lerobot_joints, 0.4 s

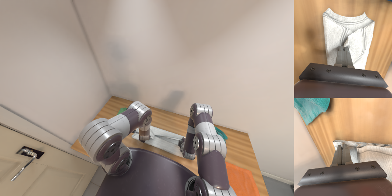R joints -10 78 2 137 6 -74 -84, 375 -157 824, 60 0 -80, -80 0 -60, 6. L joints -20 3 95 84 -139 20 60, 306 155 832, 30 14 -94, 95 -17 28, 2. Torso joints 788. Base. Head 20 48. Camera 16 27 1662, 63 23 -74, 34 -94 0
{"right_j1.pos": -9.7, "right_j2.pos": 77.6, "right_j3.pos": 2.3, "right_j4.pos": 137.2, "right_j5.pos": 5.9, "right_j6.pos": -74.1, "right_j7.pos": -83.8, "right_grip.pos": 6, "left_j1.pos": -19.7, "left_j2.pos": 2.9, "left_j3.pos": 94.6, "left_j4.pos": 83.9, "left_j5.pos": -138.9, "left_j6.pos": 20.4, "left_j7.pos": 60.0, "left_grip.pos": 2, "t1.pos": 787.9, "forward.pos": 0.0, "left.pos": 0.0, "turn_left.pos": 0.0, "pan.pos": 19.9, "tilt.pos": 48.0}

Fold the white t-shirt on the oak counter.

{"right_j1.pos": -9.3, "right_j2.pos": 75.0, "right_j3.pos": 1.3, "right_j4.pos": 138.5, "right_j5.pos": 5.5, "right_j6.pos": -68.4, "right_j7.pos": -84.3, "right_grip.pos": 18, "left_j1.pos": -17.2, "left_j2.pos": 1.9, "left_j3.pos": 93.5, "left_j4.pos": 84.7, "left_j5.pos": -140.2, "left_j6.pos": 16.1, "left_j7.pos": 59.5, "left_grip.pos": 24, "t1.pos": 788.0, "forward.pos": 0.0, "left.pos": 0.2, "turn_left.pos": 0.0, "pan.pos": 19.9, "tilt.pos": 48.0}
